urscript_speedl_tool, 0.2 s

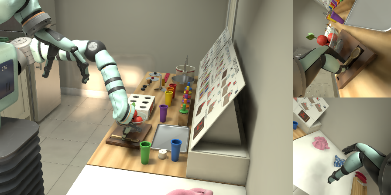R -184 235 726, 0 100 0, 98 0 -18, 81, tips 13 -10 103, 18 89 104, 3 90 105. L -73 669 1234, -21 97 11, -24 6 -97, 2, tips 12 -29 104, 13 -49 106, 5 -37 55. Base. Camera 697, 1 36 93, 100 -3 0

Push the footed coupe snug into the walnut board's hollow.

speedl(in_tool([0.000, 0.000, 0.000, 0.00, 0.00, 0.00]), a=5) # right
rq_move(0) # right
set_thumb([0.000, 0.000, 0.000]) # right
set_index([0.000, 0.000, 0.000]) # right
set_middle([0.000, 0.000, 0.000]) # right
speedl(in_tool([0.000, 0.000, 0.000, 0.00, 0.00, 0.00]), a=5) # left
rq_move(215) # left
set_thumb([0.000, 0.043, 0.000]) # left
set_index([-0.005, -0.044, -0.005]) # left
set_middle([0.000, 0.002, 0.011]) # left
set_base([0.000, 0.000, 0.00])
